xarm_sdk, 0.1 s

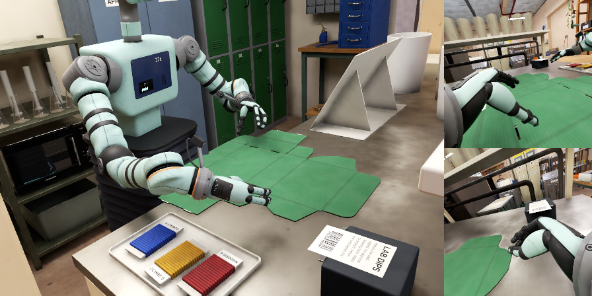R 672 -327 84, 29 84 -47, 94 -33 -1, 7, tips 13 29 104, 18 49 105, 3 49 105. L 456 13 77, 20 -70 -69, -92 11 -38, 77, tips 13 5 105, 18 -85 106, 3 -84 105. Base. Camera 967 -875 456, -53 75 -39, 84 54 -9
right.set_servo_cartesian([671.8, -326.6, 83.8, -178.9, -62.2, 69.8])
right.set_gripper_position(74)
right.move_thumb(12.8, 29.5, 104.5)
right.move_index(17.5, 48.9, 105.3)
right.move_middle(3.4, 49.4, 105.2)
left.set_servo_cartesian([455.7, 12.7, 77.0, -151.0, -38.0, -115.9])
left.set_gripper_position(813)
left.move_thumb(12.8, 5.4, 104.8)
left.move_index(18.0, -84.5, 105.8)
left.move_middle(3.3, -84.1, 105.5)
base.move(0.0, 0.0, 0.0)

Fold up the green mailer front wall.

right.set_servo_cartesian([668.4, -323.2, 87.5, -179.3, -62.1, 70.1])
right.set_gripper_position(78)
right.move_thumb(12.9, 29.2, 104.5)
right.move_index(17.8, 49.2, 105.9)
right.move_middle(3.5, 49.0, 105.7)
left.set_servo_cartesian([451.9, 16.1, 78.5, -150.8, -38.1, -116.0])
left.move_thumb(12.8, 5.5, 105.1)
left.move_index(17.9, -84.4, 105.8)
left.move_middle(3.3, -84.3, 105.4)
base.move(0.3, -0.3, 0.0)
